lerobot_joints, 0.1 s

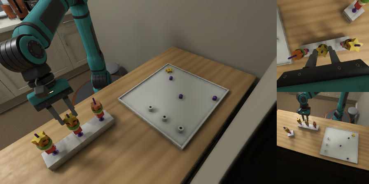R joints 37 -4 104 15 66 133, 583 -326 154, 34 3 -94, 10 -99 0, 37. Camera 974 -306 540, -58 42 -70, 63 77 -6
{"j1.pos": 36.8, "j2.pos": -3.7, "j3.pos": 103.6, "j4.pos": 14.7, "j5.pos": 65.7, "j6.pos": 132.8, "grip.pos": 33}

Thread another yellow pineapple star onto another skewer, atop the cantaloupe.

{"j1.pos": 36.8, "j2.pos": -3.6, "j3.pos": 103.6, "j4.pos": 14.7, "j5.pos": 65.7, "j6.pos": 132.8, "grip.pos": 45}
